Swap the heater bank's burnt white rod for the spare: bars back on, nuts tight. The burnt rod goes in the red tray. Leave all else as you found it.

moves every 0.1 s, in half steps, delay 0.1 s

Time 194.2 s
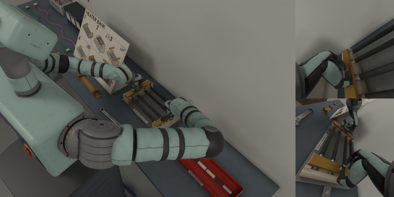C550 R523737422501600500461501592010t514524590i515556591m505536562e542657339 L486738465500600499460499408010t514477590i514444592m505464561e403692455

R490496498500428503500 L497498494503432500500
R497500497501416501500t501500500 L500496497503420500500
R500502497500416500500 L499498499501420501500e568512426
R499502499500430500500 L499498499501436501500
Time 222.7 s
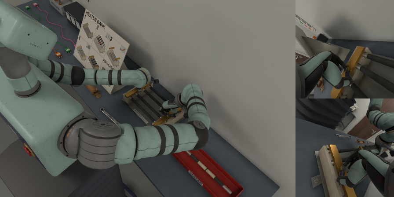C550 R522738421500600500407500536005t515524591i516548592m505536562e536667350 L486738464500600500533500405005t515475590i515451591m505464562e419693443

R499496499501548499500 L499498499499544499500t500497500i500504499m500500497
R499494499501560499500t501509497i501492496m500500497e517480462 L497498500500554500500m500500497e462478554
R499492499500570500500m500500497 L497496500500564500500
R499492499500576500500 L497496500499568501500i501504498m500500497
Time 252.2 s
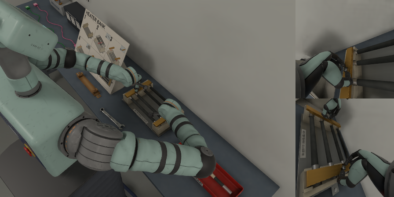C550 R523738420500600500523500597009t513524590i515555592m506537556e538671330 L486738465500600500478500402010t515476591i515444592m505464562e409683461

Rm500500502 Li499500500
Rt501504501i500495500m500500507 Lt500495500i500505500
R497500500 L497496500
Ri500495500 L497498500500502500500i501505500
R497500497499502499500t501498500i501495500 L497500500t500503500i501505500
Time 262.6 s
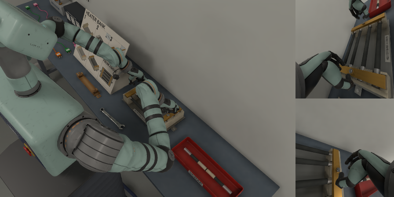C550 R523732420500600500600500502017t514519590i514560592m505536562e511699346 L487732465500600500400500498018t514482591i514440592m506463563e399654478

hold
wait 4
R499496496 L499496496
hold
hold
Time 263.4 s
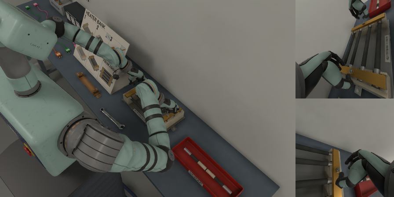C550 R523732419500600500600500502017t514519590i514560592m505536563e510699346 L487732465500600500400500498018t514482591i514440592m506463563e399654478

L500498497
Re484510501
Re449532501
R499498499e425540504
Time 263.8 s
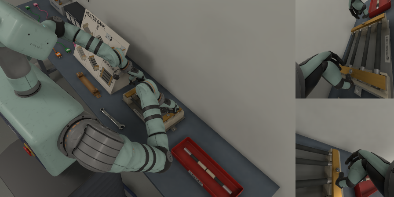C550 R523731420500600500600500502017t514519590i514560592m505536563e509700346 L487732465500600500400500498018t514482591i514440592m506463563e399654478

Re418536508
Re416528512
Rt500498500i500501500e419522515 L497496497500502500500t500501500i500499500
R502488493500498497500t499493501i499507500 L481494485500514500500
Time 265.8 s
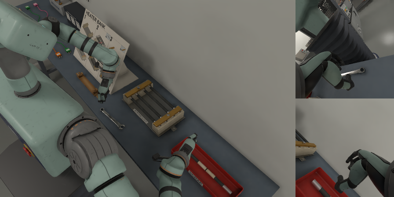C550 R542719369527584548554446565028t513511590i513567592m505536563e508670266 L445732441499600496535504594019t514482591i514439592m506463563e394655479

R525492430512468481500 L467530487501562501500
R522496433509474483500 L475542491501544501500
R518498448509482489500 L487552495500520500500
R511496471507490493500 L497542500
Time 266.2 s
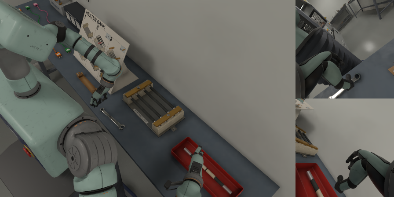C550 R546717355524576560530435570028t513511590i513567592m505536563e484681261 L440740439497600497568504573019t514482591i514439592m506463563e400659477

L499518501
hold
hold
R499496499
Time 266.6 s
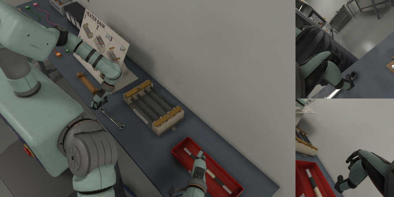C550 R548717353524574563526433569028t513511590i513567592m505536563e479685262 L440744439497600497568505573019t514482591i514439592m506463563e401663475

hold
hold
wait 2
L499498501
R496496501 L497498503
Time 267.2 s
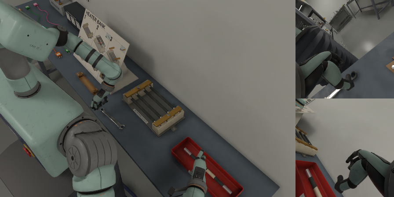C550 R548717353524574563527433569028t513511590i513567592m505536563e479685262 L440744439497600497568504573019t514482591i514439592m506463563e401663475

hold
hold
hold
L501516501
L504532502
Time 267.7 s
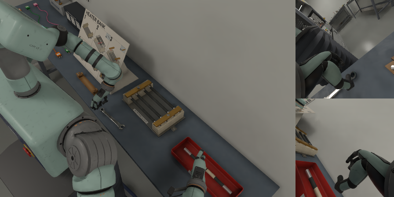C550 R547717353524574563527433569028t513511590i513567592m505536563e479685262 L439745439497600497568504573019t514482591i514439592m506463563e401664474

L503532500
R499496501 L500528500
L500522500
L497516500
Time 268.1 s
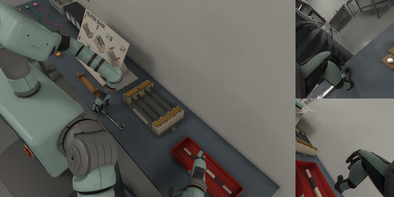C550 R548717353524574563527433569028t513511590i513567592m505536563e479685262 L440752440497600496568505573019t514482591i514439592m506463563e403669472

L497508500
Lt500501500
hold
hold
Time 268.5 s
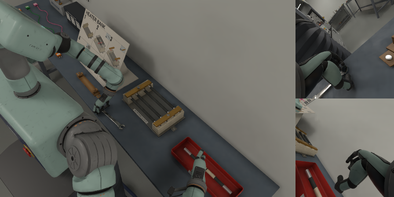C550 R547717353524574563527433569028t513511590i513567592m505536563e479685262 L440754440497600497568504573019t514483590i514439591m506463563e403670472

L497502500t500496501i500505500
hold
hold
Li501505500
Li501505500
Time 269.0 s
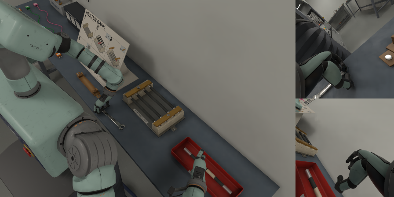C550 R548717353524574563527433569028t513511590i513567592m505536563e479685262 L441754440498600497568504573014t514480590i514444591m506463563e403670472

Lt501497500
Li500505500
Lt501496501i500504501
Lt500500501i500502501
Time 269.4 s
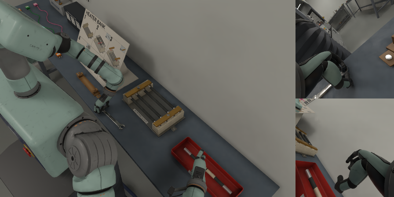C550 R547717353524574563527433569028t513511590i513567592m505536563e479685262 L440754440497600497568504573009t514477590i515449592m506463563e403670472

Lt500498500i500502499m500500499
Lt501494498i501505497m500500497
Lt501491497i502507496
Lm500500497
Lt501492497i502510496m500500497
hold
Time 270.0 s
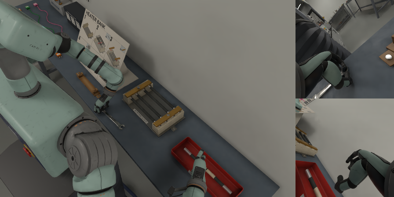C550 R548717353524574563527433569028t513511590i513567592m505536563e479685262 L441754440497600497568504573007t515476590i516448591m506463559e403670472

Lm500500497
hold
L497490500
L499468499m500500498
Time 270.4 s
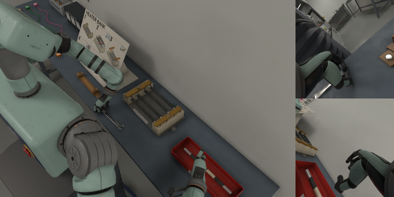C550 R548717353524574563527433569028t513511590i513567592m505536563e479685262 L441754440497600497568504573007t515476590i516449592m506463556e403670472

L503442494
L509426489e508450517
L515422484t500492496m500500498e516446515
L521424478
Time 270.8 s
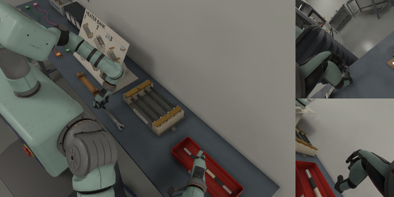C550 R547717353524574563527433569028t513511590i513567592m505536563e479685262 L442741438498600497568504573007t515475590i517449592m506463555e403662475

L527426473
L532430470
L537438463
L540444458
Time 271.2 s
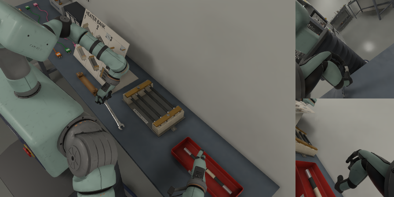C550 R547717353524574563527433569028t513511590i513567592m505536563e479685262 L450724430497600497568504573007t514475590i517449592m506463553e411651475

L537442463
L528434474
L520426487
L517422503
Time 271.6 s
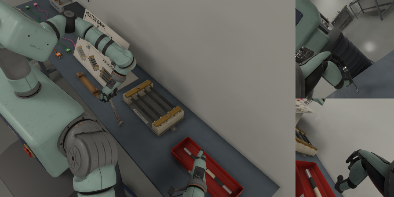C550 R548717353524574563527433569028t513511590i513567592m505536563e479685262 L458709424497600497568504573007t514475590i517449592m506463553e417642473

L516426518499492501500
L521436529499480501500
L524452538500466500500e483464508
L525476542500456500500
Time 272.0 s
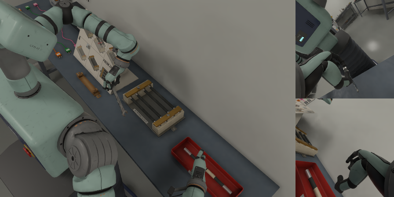C550 R548717353524574563527433569028t513511590i513567592m505536563e479685262 L463696430497600496557505582007t514475590i517449592m506463553e415633475

L524492543500450500500
L524498543501448499500
L524496543501448499500e464518514
L522494542499450499500e468524513
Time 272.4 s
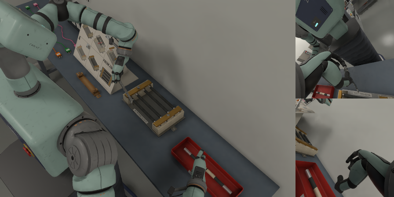C550 R548717353524574563527433569028t513511590i513567592m505536563e479685263 L469695440498600496520504598007t514475590i517449592m506463553e409634477

L522496542499450499500e467526511
L522498542501448499500e466520510
L522496542501448499500e474504507
L522496542501448499500t502492497i500510494m500499499
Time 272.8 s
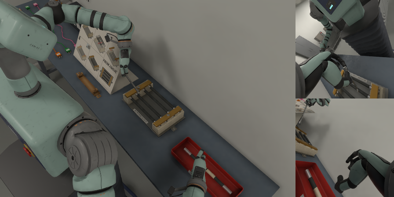C550 R548717353524574563527433569028t513511590i513567592m505536563e479685262 L474695449500600496486504599007t514475590i517449592m506463553e404638479

L517498539501450499500
L507502529500454497500
L488510511499466499500
L464520487500484500500
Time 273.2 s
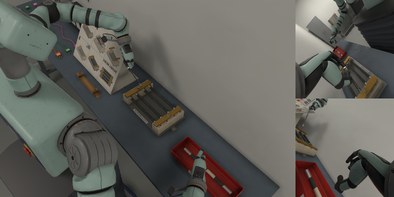C550 R548717353524574563527433569028t513511590i513567592m505536563e479685263 L477696456502600496449505586008t516476591i515449592m506462552e396637481

L447526472
L441530465499502501500e463504504
L439536464497502506500
L441544465495500507500
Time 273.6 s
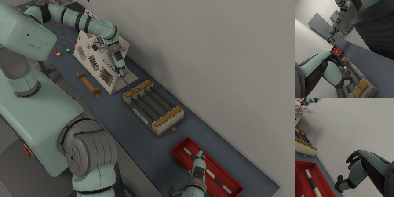C550 R547717353524574563527433569028t513511590i513567592m505536563e479685262 L465704449500600495448504585008t516476591i515449592m506462552e387639482

L446550468495500507500
L452556471497500506500
L459562476497500506500t499491495i502509495
L463566480497500506500
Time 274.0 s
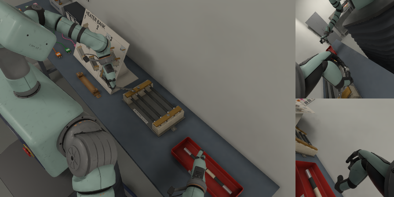C550 R547717353524574563527433569028t513511590i513567592m505536563e479685262 L454717442496600493447504585008t516476591i515449592m506462552e381645482

L470566482497502506500
L476562486497500506500e503536494
L485556492497500503500e506530495
L492544494499500501500
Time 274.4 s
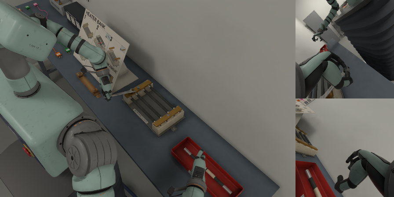C550 R547717353524574563527433569028t513511590i513567592m505536563e479685262 L449731439492599490448505585008t515476591i515449592m506462552e381654480

L493536495500500503500
L496532498500500503500
L496522498499500501500
hold
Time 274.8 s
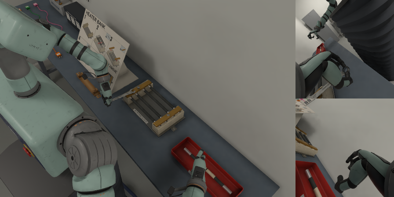C550 R547717353524574563527433569028t513511590i513567592m505536563e479685262 L448739439490599489448504585008t515476591i515449592m506462552e382659479

hold
hold
L499498501t501487493i503514492m500500501
Lt501483491i503517489
hold
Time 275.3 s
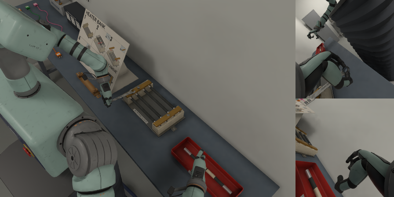C550 R547717353524574563527433569028t513511590i513567592m505536563e479685262 L448739439491599489448504585008t515476591i515449592m506462553e382659479

L499498499501500499500t501482490i504519488
L499496501508502488500
L500496503512502478500
L500496503515502475500
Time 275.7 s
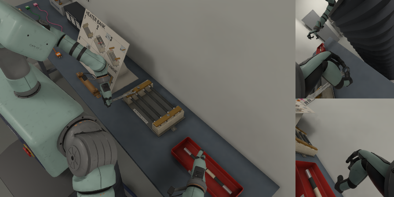C550 R548717353524574563527433569028t513511590i513567592m505536563e479685262 L448739439497600493449504586007t514476591i516449592m506462553e379659479

L500494506514504476500
L505496509508502485500
L511498512505500493500
hold
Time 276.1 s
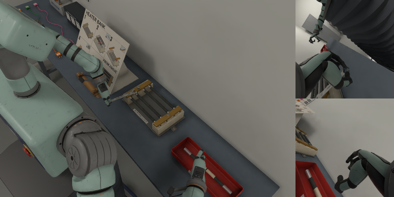C550 R547717353524574563527433569028t513511590i513567592m505536563e479685262 L450739441511599501451504587007t514475591i516449592m506462553e376659479

L503496503
hold
hold
hold
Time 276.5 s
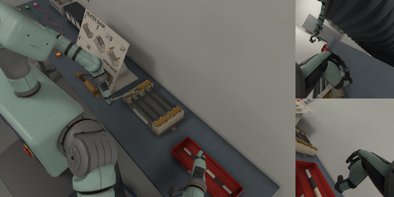C550 R547717353524574563527433569028t513511590i513567592m505536563e479685262 L451739442511599502451504587007t514475591i516449592m506462553e376659479

L497498500499496499500
L497498500499492499500
hold
L499496499500498500500
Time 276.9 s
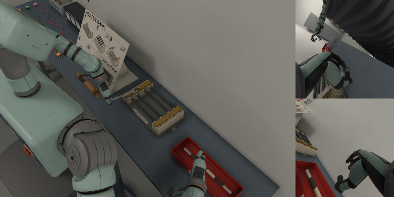C550 R547717353524574563527433569028t513511590i513567592m505536563e479685262 L451739442511599502448505585007t514475591i516449592m506462553e375659479

hold
hold
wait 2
L500498503
hold
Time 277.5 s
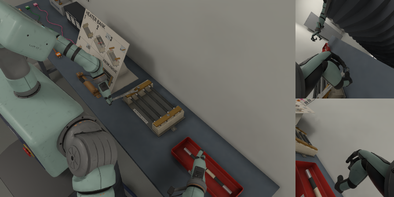C550 R547717353524574563527433569028t513511590i513567592m505536563e479685262 L451739442511599502447505585007t514475591i516449592m506462553e376659479

L501498501
L501498501
L501498501
L503498503
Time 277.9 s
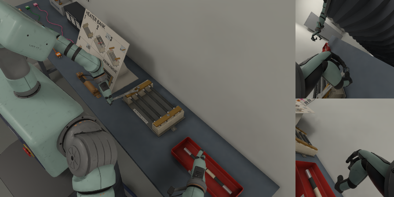C550 R547717353524574563527433569028t513511590i513567592m505536563e479685262 L451739442511599501447505585007t514475591i516449592m506462553e376659479

L501496504
L500496503
L500498503500498500500
L501498501
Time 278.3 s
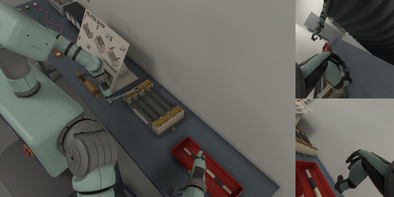C550 R547717353524574563527433569028t513511590i513567592m505536563e479685262 L452739443511599501447505585007t514475591i516449592m506462553e376659479

L501496501
L501496504t503482489
L501498504
L503498503
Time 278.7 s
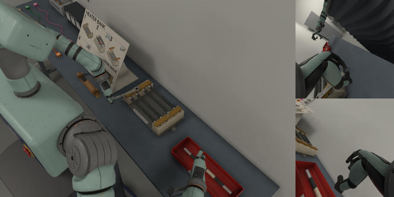C550 R547717353524574563527433569028t513511590i513567592m505536563e479685262 L452739444511599501447505584007t514475591i516449593m506462553e376659479

L503496503
L504496504
L504498504
L503498503
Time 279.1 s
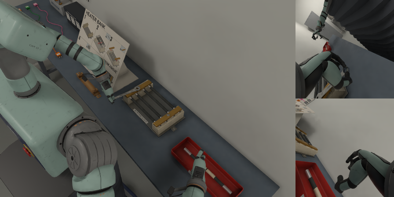C550 R547717353524574563527433569028t513511590i513567592m505536563e479685262 L453739445511599501447505584007t514475591i516449593m506462553e377659479

hold
L499498499
hold
hold
hold
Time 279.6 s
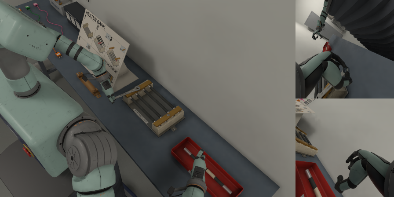C550 R547717353524574563527433569028t513511590i513567592m505536563e479685262 L454739445511599501447505584007t514475591i516449593m506462553e377659479

hold
hold
L492496515500512500500
L486494529500524500500
L484496536500528500500
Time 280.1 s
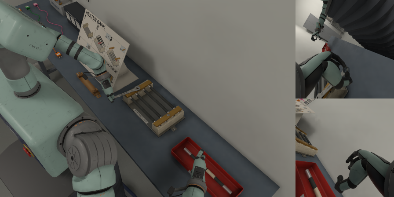C550 R547717353524574563527433569028t513511590i513567592m505536563e479685262 L452739448511599500455505589007t514475591i516449593m506462553e377660478

L484496542501532499500
L487496542501532499500
L490498542500532500500
L491498544500532500500
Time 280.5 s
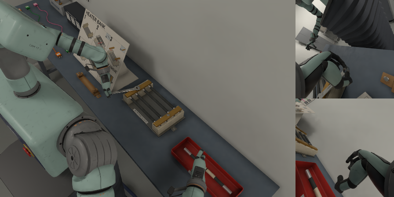C550 R547717353524574563527433569028t513511590i513567592m505536563e479685262 L449739455511599498475505597007t514475591i516449593m506462553e377661478

L494496544500530500500
L496496537500526500500
L499496528500522500500
L499496517
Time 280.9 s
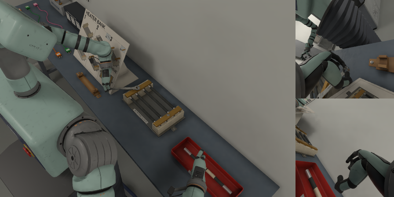C550 R547717353524574563527433569028t513511590i513567592m505536563e479685262 L448739464511599495498506600007t514475591i516449593m506462553e384662478

hold
L499498501503500500500
hold
hold
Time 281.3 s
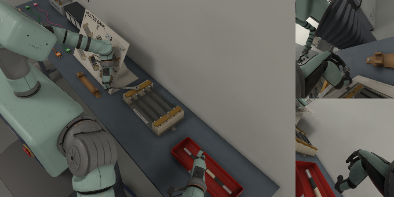C550 R547717353524574563527433569028t513511590i513567592m505536563e479685262 L448739465510599495500505600007t514475591i516449593m506462553e384661478

L500496492500494500500
L501496486499490499500
hold
L500498497500498500500
